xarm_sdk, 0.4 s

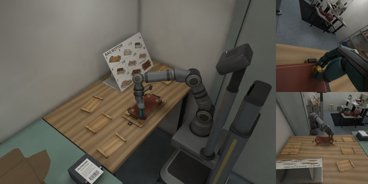R 358 274 56, 1 0 -100, -67 74 0, 21, tips 13 22 105, 20 56 105, 5 56 105. Base. Camera -179 1008 1006, 46 -60 -65, -79 -62 1
arm.set_servo_cartesian([358.0, 273.9, 56.3, -179.9, 0.3, -137.8])
arm.set_gripper_position(222)
arm.move_thumb(12.5, 22.4, 104.8)
arm.move_index(19.7, 55.7, 105.4)
arm.move_middle(5.4, 56.4, 105.0)
base.move(0.0, 0.0, 0.0)

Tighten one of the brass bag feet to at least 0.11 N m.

arm.set_servo_cartesian([358.8, 272.9, 56.5, -179.9, 0.3, -114.8])
arm.set_gripper_position(225)
arm.move_thumb(12.6, 22.5, 104.8)
arm.move_index(19.7, 55.3, 105.4)
arm.move_middle(5.4, 56.3, 104.9)
